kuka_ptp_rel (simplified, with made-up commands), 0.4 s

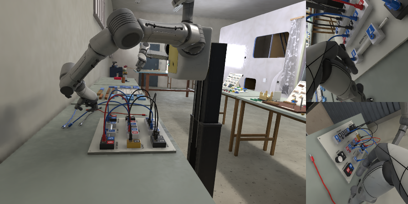R joints -48 70 45 126 -58 72 78, 294 -405 320, 43 6 -90, -12 99 1, 12, tips 16 30 122, 18 71 124, 7 47 80, -11 43 71. L joints 78 54 -110 80 -27 54 4, 599 144 139, 34 -53 -78, 94 28 22, 12, tips 16 -31 122, 18 -71 123, 6 -47 80, -11 -44 71. Torso joints 861. Base. Camera 419 1174 400, -16 -97 -20, -99 15 5

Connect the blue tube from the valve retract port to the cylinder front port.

R: PTP_REL {A1 1.03, A2 -2.99, A3 4.48, A4 -12.06, A5 -1.31, A6 5.86, A7 1.82}
R: GRIP(12.1)
L: PTP_REL {A1 0.17, A2 -16.32, A3 -0.64, A4 -20.49, A5 -6.56, A6 8.41, A7 -19.04}
L: GRIP(12.3)
